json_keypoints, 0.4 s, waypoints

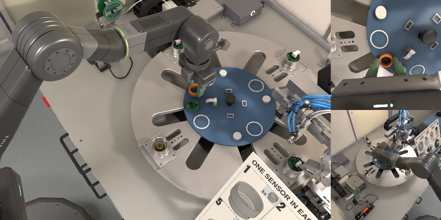R 750 147 28, 0 1 -100, 25 -97 0, 38. Base. Camera 479 -371 877, 16 48 -86, 93 -36 -3
{"arm": {"points": [750.2, 146.2, 148.3, 742.9, 175.1, 28.4, 757.4, 118.5, 28.2]}, "base": [0.0, 0.0, 0.000]}

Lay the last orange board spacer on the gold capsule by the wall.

{"arm": {"points": [722.0, 122.2, 195.2, 719.6, 133.1, 75.3, 724.8, 112.6, 75.2]}, "base": [0.1, -0.1, 0.000]}
